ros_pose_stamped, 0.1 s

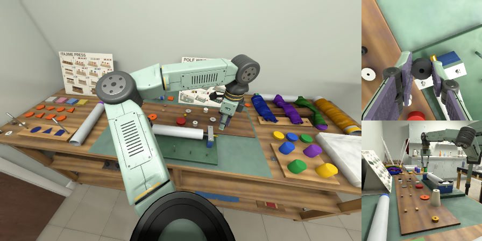R 615 -176 135, 1 -1 -100, -87 49 -1, 25. Base. Head 2 45. Camera 237 2 530, 71 2 -71, 3 -100 0
pose: {position: {x: 0.6151, y: -0.1763, z: 0.1355}, orientation: {x: -0.506, y: 0.863, z: -0.006, w: 0.003}}
gripper: {position: 0.0245}
base: {forward: 0.0000, left: 0.0000, turn_left: 0.000}
head: {pan: 0.032, tilt: 0.785}

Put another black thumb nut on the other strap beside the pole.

pose: {position: {x: 0.5900, y: -0.1431, z: 0.1495}, orientation: {x: -0.593, y: 0.805, z: 0.000, w: 0.002}}
gripper: {position: 0.0000}
base: {forward: 0.0000, left: 0.0002, turn_left: 0.000}
